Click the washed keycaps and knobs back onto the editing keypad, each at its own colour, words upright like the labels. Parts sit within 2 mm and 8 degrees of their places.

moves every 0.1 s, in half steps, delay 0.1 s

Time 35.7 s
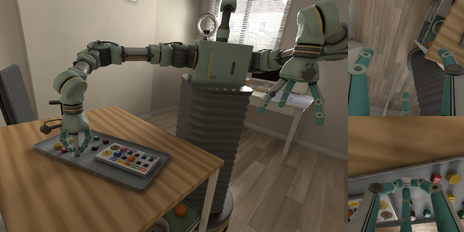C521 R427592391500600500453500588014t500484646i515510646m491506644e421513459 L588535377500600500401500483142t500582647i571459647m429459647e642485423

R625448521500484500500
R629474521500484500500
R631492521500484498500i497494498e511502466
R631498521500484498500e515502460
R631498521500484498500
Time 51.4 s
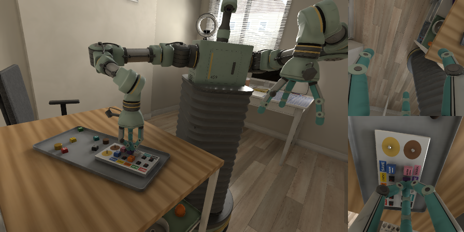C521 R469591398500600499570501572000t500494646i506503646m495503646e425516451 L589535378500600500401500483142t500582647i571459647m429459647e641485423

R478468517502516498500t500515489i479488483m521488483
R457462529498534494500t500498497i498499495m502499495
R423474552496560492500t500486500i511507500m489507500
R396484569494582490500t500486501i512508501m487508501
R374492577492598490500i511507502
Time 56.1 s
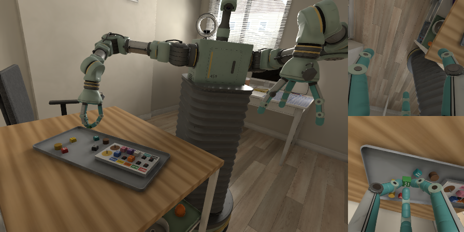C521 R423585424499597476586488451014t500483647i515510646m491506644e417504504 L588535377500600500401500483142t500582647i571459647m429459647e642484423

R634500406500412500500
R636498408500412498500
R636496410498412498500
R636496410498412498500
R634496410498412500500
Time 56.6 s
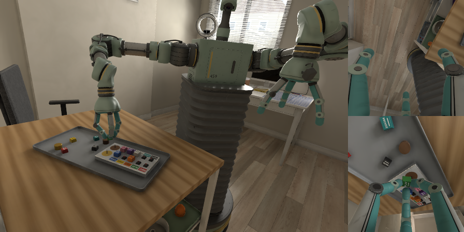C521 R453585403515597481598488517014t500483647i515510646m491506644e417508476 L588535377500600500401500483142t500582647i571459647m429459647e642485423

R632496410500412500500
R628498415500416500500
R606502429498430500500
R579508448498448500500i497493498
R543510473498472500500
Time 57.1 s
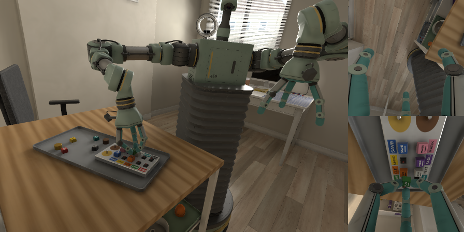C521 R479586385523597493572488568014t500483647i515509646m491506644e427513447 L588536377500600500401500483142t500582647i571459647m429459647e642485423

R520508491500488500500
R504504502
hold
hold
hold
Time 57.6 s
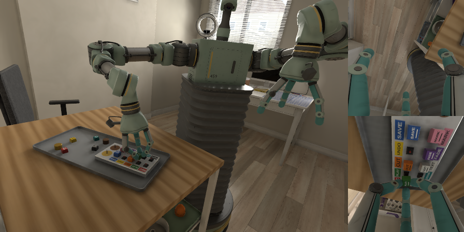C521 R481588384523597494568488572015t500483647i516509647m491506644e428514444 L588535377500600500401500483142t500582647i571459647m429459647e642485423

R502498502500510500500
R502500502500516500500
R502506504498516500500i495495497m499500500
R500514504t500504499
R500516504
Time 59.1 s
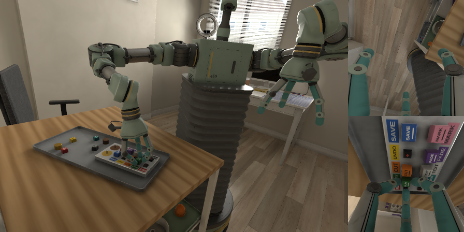C521 R481593384523597492574488566026t500477647i520511647m485508644e428516444 L588535377500600500401500483142t500582647i571459647m429459647e642485423

Rt500499500m495503502
Rm497502501
Rt500501500
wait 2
R502480502502500502500
R502466502502500506500t500505500i495497500m503499501
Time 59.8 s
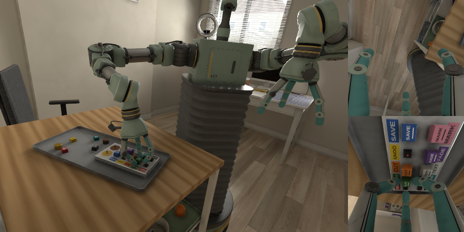C521 R481593384523597492574488566031t500477647i521512647m480511646e428516444 L588535377500600500401500483142t500582647i571459647m429459647e642485423

R502464502504500514500m504498501
R500474504507500522500t500505500i495497499m504498500
R500488504509500526500t500505500i494497500m505497500
R498496504509500526500t500505500i495497500m505497500e525488459
R498504504507500522500t500505500i495497500m505497500
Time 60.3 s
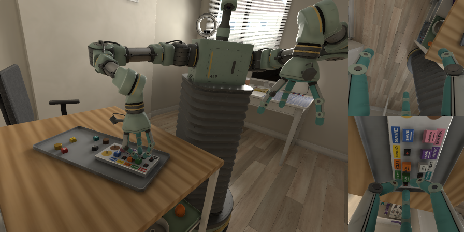C521 R481588384510599496575495566017t500484647i514508647m485509647e431514439 L588535377500600500401500483142t500582647i571459647m429459647e642485423

R496506504506500518500t500505500i495497500m505497500
R498506502t500505500i495497500m505497500
R500506502t500505500i495497500m505497500
R502510502500500502500t500505500i494497499m506497499
R502514504i497498499m503498499
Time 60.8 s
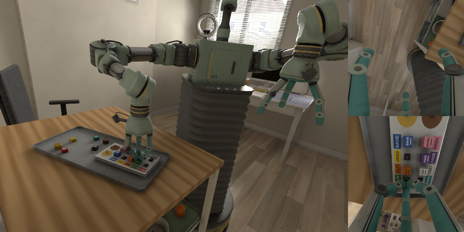C521 R480590384500600500575500566002t500491647i507504647m492504647e434513435 L588535377500600500401500483142t500582647i571459647m429459647e642485423

R502522504t500505497i493496496m507496496
R500530504t500510494i487493492m513492492
R500532504t500514492i481490488m518489488
hold
hold
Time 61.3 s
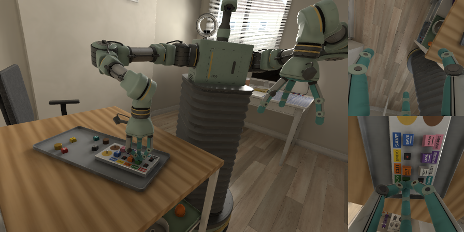C521 R480591384500600499575501566000t500493646i506503646m494503646e434514435 L589535378500600500401500483142t500582647i571459647m429459647e642485423

R498502504t500518490i478487484m522487484
R494480506502502500500t500523485i471484476m529483476
R474468509502510500500t500514490i480489484m520489484
R448462515500520500500t500497497i499500495m501500495
R411472526500532500500t500484500i513508500m487508500
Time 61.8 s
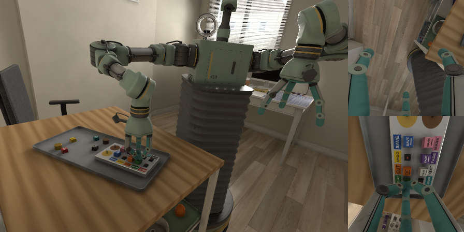C521 R477588384500600500577500563000t500493646i505503646m495503646e432512438 L588536376500600501401500483142t500582647i571459647m429459647e642485423

R379484533500544500500t500484501i515509501m485509501
R355494534500554500500t500488502
R347498534500558500500
R345498536500558500500
R347498536500556502500
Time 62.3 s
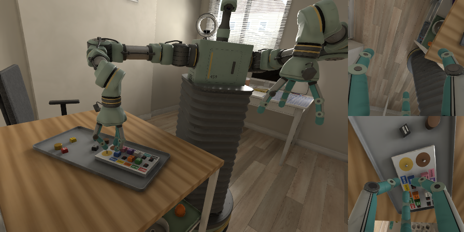C521 R448586391500600500595499531031t500477646i520511646m480512646e422511457 L588535377500600500401500483142t500582647i571459647m429459647e642485423

R347496536500556502500
R347498538500556502500
R347510538500556500500
R353524536498554500500
R377530531498546502500
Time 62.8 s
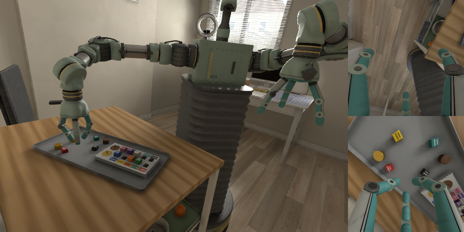C521 R414587399501600501599499488032t500477646i521512646m479512646e419510468 L588535377500600500401500483142t500582647i571459647m429459647e642485423

R411524524500534502500
R450514513500518502500
R480508507
hold
hold
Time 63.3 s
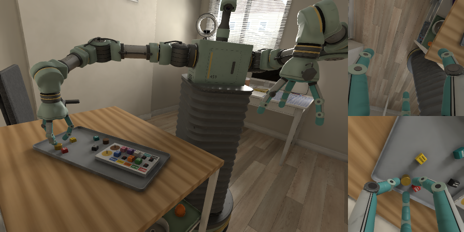C521 R398592403500600500595500469032t500477646i521512646m479512646e419511467 L588535377500600500401500483142t500582647i571459647m429459647e642485423

hold
R502512502
R504526502
R504530502
R502520502
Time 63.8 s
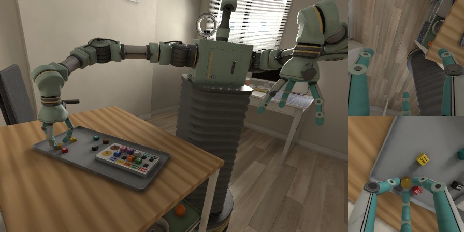C521 R398596403500600500595500469032t500477646i521512646m479512646e419512466 L588535377500600500401500483142t500582647i571459647m429459647e642485423

R502510502
R502502502
hold
Rt500504500i497498500m503498500
Rt500505500i496498500m504498500
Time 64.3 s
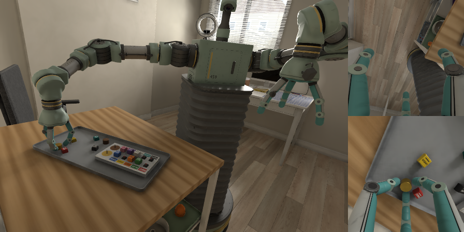C521 R398598403500600500595500469030t500477646i520511646m480512646e419512465 L588535377500600500401500483142t500582647i571459647m429459647e642485423

hold
Rt500503500i496498500m504498500
Rt500502499i496498499m503498499
R502498502t500505498i494496497m506496497
hold
Rt500506498i493496497m507496497
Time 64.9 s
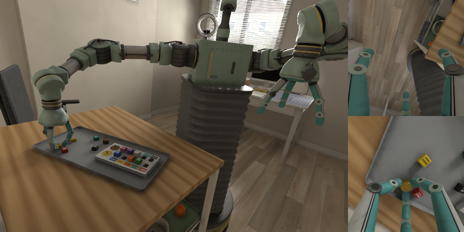C521 R398598403500600500595500469022t500481646i517509646m483509646e419512465 L588535377500600500401500483142t500582647i571459647m429459647e642485423

hold
hold
R502472502
R506446502
R524428499
R550432497
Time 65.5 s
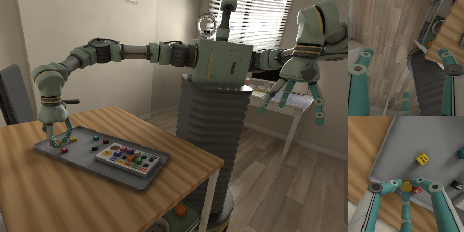C521 R399591402500600500595500469022t500482646i517509646m483510646e419511468 L588535377500600500401500483142t500582647i571459647m429459647e642485423

R590454492
R618476487
R638492482
R644498482
R646498482
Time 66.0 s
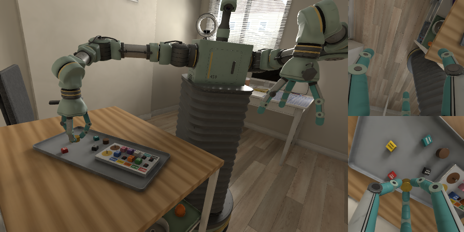C521 R424586399500600500595500469022t500482646i517509646m483510646e419510468 L588535377500600500401500483142t500582647i571459647m429459647e642485423

R640498484e513506450
R618498487e515502450
R586500492
R548504497
R522506499
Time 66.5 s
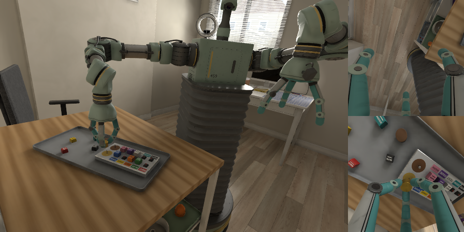C521 R447587396500600500595500469022t500482646i517509646m483510646e421510459 L588535377500600500401500483142t500582647i571459647m429459647e642484423

hold
hold
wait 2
R500504504500502500500t500505498i494497497m507497497
R498512504m506497498
R498516504t500504499i495497498m505498498
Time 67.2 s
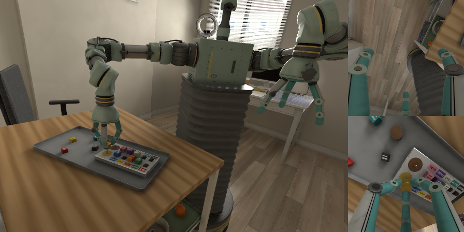C521 R448588396500600500595500468022t500482646i517509646m483510646e421511459 L588535377500600500401500483142t500582647i571459647m429459647e642484423

R500514502
R502512502t500503499i495498498
R502510502
R502510502
R502506502t500503499i496498499m503498499
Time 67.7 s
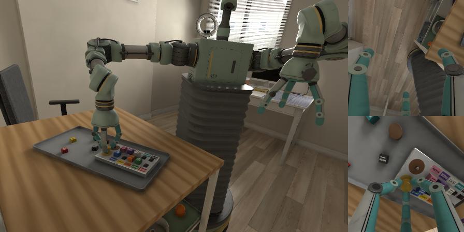C521 R448592396500600500595500468023t500482647i517510646m483510646e422512458 L588535377500600500401500483142t500582647i571459647m429459647e642484423

R502502502t500501500i499499500m501499500
Rt500499500i501500500m499500500
R500498502t500498500i502501500m498501500
Rt500497500i503502500m497502500
Rt500496500i504502500m496503500
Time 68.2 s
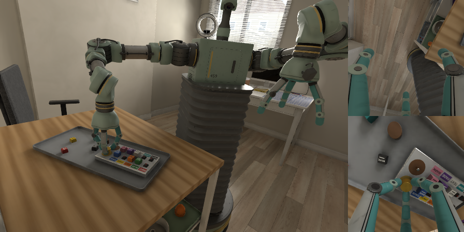C521 R448593396500600500595500468027t500480647i519511647m481511647e422512458 L588535377500600500401500483142t500582647i571459647m429459647e642484423

Rt500494500i503502500m497502500
hold
Ri501501500
hold
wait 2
R502480502
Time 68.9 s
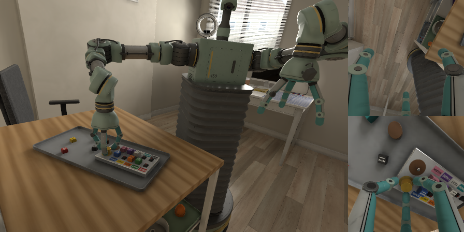C521 R448593396500600500595500468036t500474647i522513647m478513647e422512458 L588535377500600500401500483142t500582647i571459647m429459647e642484423

R502464502t500505500i496497500m504497500
R502462502t500506500i495497500m505497500
R502472504t500506500i495497500m505497500
Rt500506500i495497500m505497500
R504494500t500506500i495497500m505497500
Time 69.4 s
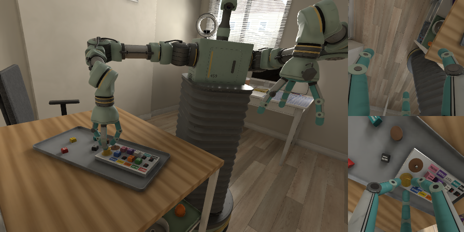C521 R448587396500600500595500468023t500481647i517510647m483510647e421511459 L588535377500600500401500483142t500582647i571459647m429459647e642484423

R504502500t500506500i495497500m505497500
R504506502t500506499i495497499m505497499
R502506504t500506499i495497499m505497499
R502506502t500506500i495497500m505497500
R502508502i496498500m504498500
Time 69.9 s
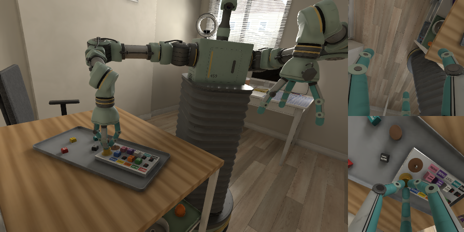C521 R448589396500600500595500468005t500490646i509505647m491505647e422511459 L588535377500600500401500483142t500582647i571459647m429459647e642484423

R502514502t500505500i496498500m504498500
R500520504t500504500i495497500m505497500
R500528504t500505498i494497497m506497497
R500532504t500511494i488493492m512492492
Rt500516491i482489487m518489487
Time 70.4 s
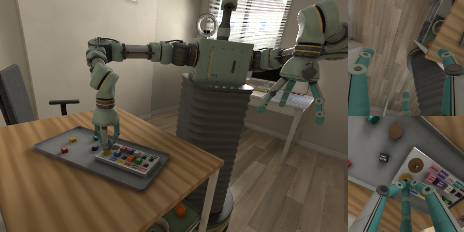C521 R448590395500600499595500468000t500493647i506504646m494504647e422512458 L589535378500600500401500483142t500582647i571459647m429459647e642484422

hold
Ri483490489m517490489
Rt500514493
R504522502t500518490i478487484m522487484
R504502502t500531477i465479464m535479464
R500480502502496500500t500536470i460476453m540476453
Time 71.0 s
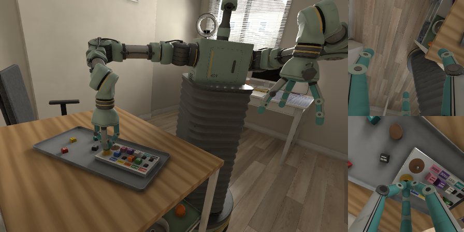C521 R448590396499600500595501468000t500495646i505503646m495503646e422512458 L589535377500600500401500483142t500582647i571459647m429459647e642485422

R480470503500488498500t500525480i469482469m531482469
R452466505498476500500t500502495i492495492m507495492
R410476508498460500500t500485500i512506500m488506500
R378490507500446500500t500484501i514508501m486508501
R356512504500438500500
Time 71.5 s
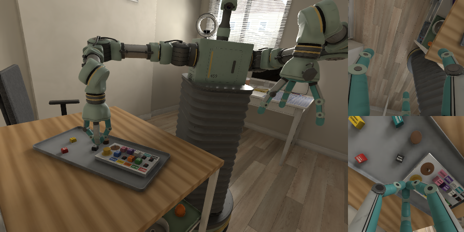C521 R434586396500600500599500489014t500484645i512507645m488507645e420510463 L589535377500600500401500483142t500582647i571459647m429459647e642484423

R356530502500436500500m493504502
R380536503500444502500t500498501i503502501
R410528502498456502500
R450516503498474502500
R480506505
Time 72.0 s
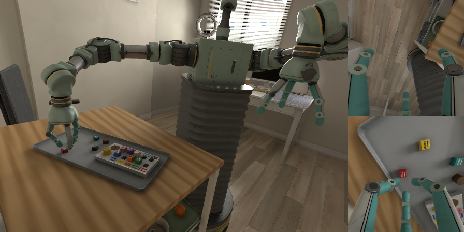C521 R409593396500600500596500527029t500477647i519511647m481511647e420511463 L588535377500600500401500483142t500582647i571459647m429459647e642484423

R498502504
hold
hold
hold
hold
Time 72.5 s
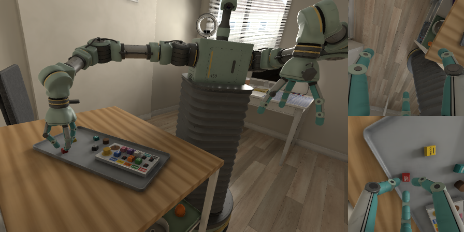C521 R409593396500600500596500528029t500477647i519511647m481511647e420511463 L588535377500600500401500483142t500582647i571459647m429459647e642484423

R502510502
R502522502
R502528502
R502522502
hold
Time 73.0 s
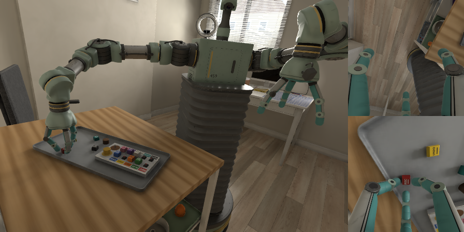C521 R409598396500600500596500528029t500477647i519511647m481511647e421512461 L588535377500600500401500483142t500582647i571459647m429459647e642484423

hold
R502498504500500500500
Rt500505500i496498500m504498500
hold
Rt500506500i496498500m505497500
Rt500502499i498499499m502499499
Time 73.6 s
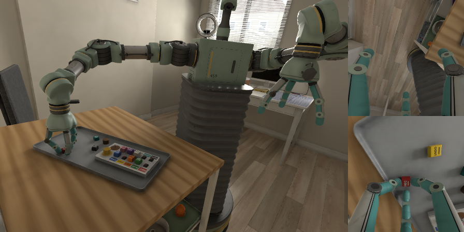C521 R409599396500600500596500528022t500481647i517510647m484509647e421513461 L588535377500600500401500483142t500582647i571459647m429459647e642484423

Rt500504498i494496497m505497497
hold
Rt500505498m504498498
Ri496495498
hold
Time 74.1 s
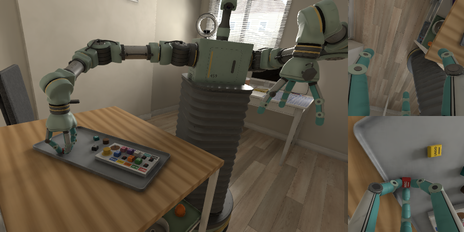C521 R409599396500600500596500528016t500483646i514510646m489506644e421513461 L588535377500600500401500483142t500582647i571459647m429459647e642484423

hold
R524472497500496500500
R554446491500492500500
R596426483500486500500
R625428479500480500500
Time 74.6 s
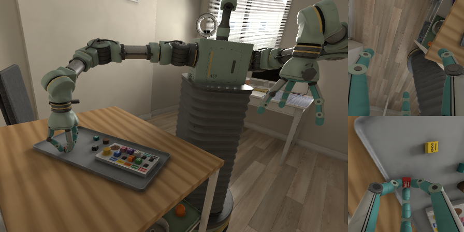C521 R414593395500600500595500531015t500483646i515510646m490506644e420511462 L588535377500600500401500483142t500582647i571459647m429459647e642484423

R645450474500478500500
R653474472500476500500e519504447
R655492472500476500500e524506435
R653496474500476500500i497494498e532508425
R653498474500476500500e540512417
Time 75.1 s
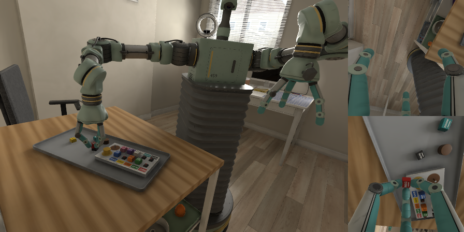C521 R446586389499600500588501547015t500483646i515510646m490506644e424511452 L588535377500600500401500483142t500582647i571459647m429459647e642484423

R653496474500476498500
R651496474500476498500
R645498476500478498500
R622504481500480500500
R592512486500486500500
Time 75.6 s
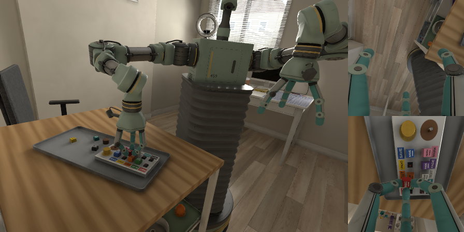C521 R479586382500600500578500562015t500483646i515510646m490506644e435515434 L588535377500600500401500483142t500582647i571459647m429459647e642484423

R552512493500492500500
R522510497
hold
hold
hold
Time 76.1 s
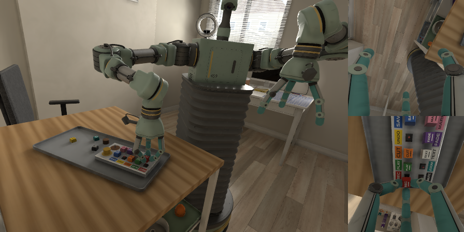C521 R488589380500600500575500566015t500483646i515510646m490506644e439516429 L588535377500600500401500483142t500582647i571459647m429459647e642484423

hold
R502506504500504500500
R502516506500508500500
R500520506t500503499i497494498m499500501
R500516502
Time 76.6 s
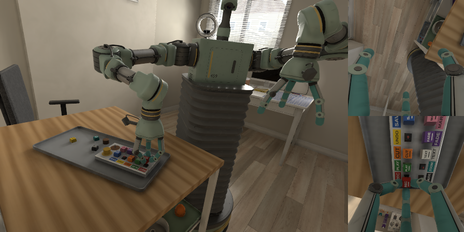C521 R488591381500600500577500564015t500483646i515510646m490506644e439518429 L588535377500600500401500483142t500582647i571459647m429459647e642484423

R500510502i498495498
R502508502t500503499i498496499
Rt500501500i499499500
Rt500499500i500501500
Rt500498500i502501500m498501500
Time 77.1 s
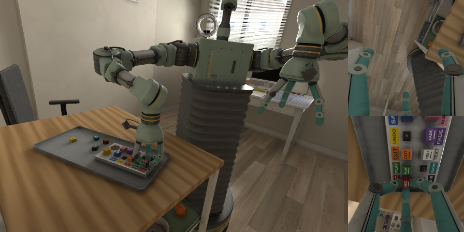C521 R488593381500600500577500564017t500482647i516510647m489506645e439519429 L588535377500600500401500483142t500582647i571459647m429459647e642484423

Rt500497500i503501500m497502500
Rt500496500i504502500m496503500
R502498502m496503500
Rt500498500i502501500m495503501
Rm495502502
